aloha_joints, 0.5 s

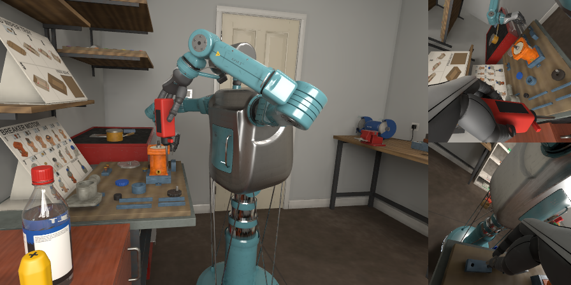R joints 80 81 -79 127 120 -86 -92, 273 -290 99, 0 0 -100, -71 71 0, 0, tips 15 39 125, 16 55 126, 6 44 64. L joints 108 70 -67 111 110 -77 -37, 458 270 325, 35 9 -93, -23 97 0, 36, tips 16 -21 124, 22 -72 125, 5 -72 126. Torso joints 297. Base. Camera 644 979 392, -43 -88 -19, -90 43 3
[1.894, 1.213, -1.176, 1.938, 1.916, -1.342, -0.644, 0.38, 0.016, -0.021, 0.124, 0.022, -0.072, 0.125, 0.005, -0.072, 0.126, 1.391, 1.406, -1.387, 2.209, 2.102, -1.500, -1.604, 0.00, 0.015, 0.039, 0.125, 0.016, 0.055, 0.126, 0.006, 0.044, 0.064, 0.297, 0.000, 0.000, 0.000]

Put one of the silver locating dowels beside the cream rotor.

[1.897, 1.212, -1.174, 1.935, 1.918, -1.346, -0.643, 0.22, 0.019, -0.048, 0.116, 0.021, -0.054, 0.120, 0.005, -0.064, 0.124, 1.681, 1.169, -1.306, 2.147, 2.328, -1.614, -1.287, 0.00, 0.016, 0.047, 0.122, 0.017, 0.049, 0.124, 0.006, 0.044, 0.064, 0.296, 0.000, 0.000, 0.000]
